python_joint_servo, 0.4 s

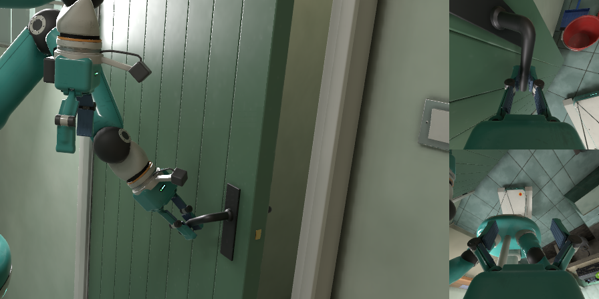R joints -28 11 85 -18 93 28, 403 -140 1188, 0 0 -100, 0 -100 0, 96. L joints -23 33 116 -99 38 63, 581 92 975, 69 13 -71, -42 -73 -54, 14. Torso joints 535. Camera 617 -962 1408, 1 97 -24, 100 1 10
right.servo_j([-0.483, 0.196, 1.485, -0.308, 1.628, 0.491])
right.gripper.move(0.096)
left.servo_j([-0.409, 0.580, 2.016, -1.729, 0.663, 1.107])
left.gripper.move(0.014)
torso.move(0.535)

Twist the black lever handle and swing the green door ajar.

right.servo_j([-0.483, 0.195, 1.486, -0.308, 1.627, 0.491])
left.servo_j([-0.629, 0.503, 2.122, -1.389, 0.826, 0.762])
left.gripper.move(0.000)
